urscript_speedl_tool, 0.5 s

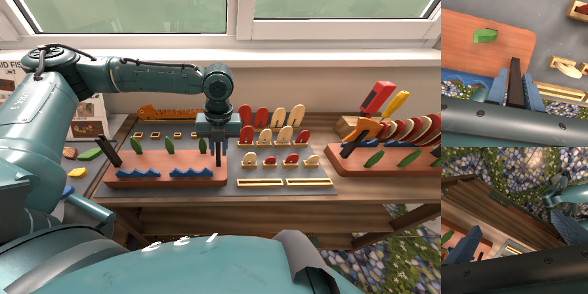R 459 188 36, 0 100 1, -68 1 -74, 110. L -7 348 332, -1 100 0, 100 1 1, 24. Base. Head 22 45. Camera 1173, 0 71 71, 100 0 0

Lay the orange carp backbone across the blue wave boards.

speedl(in_tool([0.000, 0.000, 0.000, 0.00, 0.00, 0.00]), a=5) # right
rq_move(0) # right
speedl(in_tool([0.001, -0.001, -0.118, 0.00, 0.00, 0.00]), a=5) # left
rq_move(200) # left
set_base([0.000, 0.000, 0.000])
set_head([0.00, 0.00])
